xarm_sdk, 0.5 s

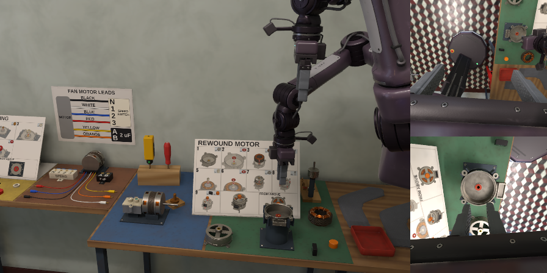R 456 -177 1042, -1 0 -100, -60 80 0, 25. L 343 21 1395, 0 0 -100, 41 -91 0, 110. Base. Camera 20 895 1606, 54 -77 -35, -82 -57 0
right.set_servo_cartesian([456.2, -177.3, 1041.5, -180.0, -0.4, -142.9])
right.set_gripper_position(192)
left.set_servo_cartesian([342.7, 21.3, 1395.4, -179.8, 0.0, 24.1])
left.set_gripper_position(850)
base.move(0.0, 0.0, 0.0)

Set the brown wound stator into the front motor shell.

right.set_servo_cartesian([449.8, -192.3, 1048.3, -180.2, 0.1, -142.9])
right.set_gripper_position(502)
left.set_servo_cartesian([342.8, 21.7, 1396.2, -179.8, 0.0, 24.1])
base.move(0.1, 0.1, 0.0)
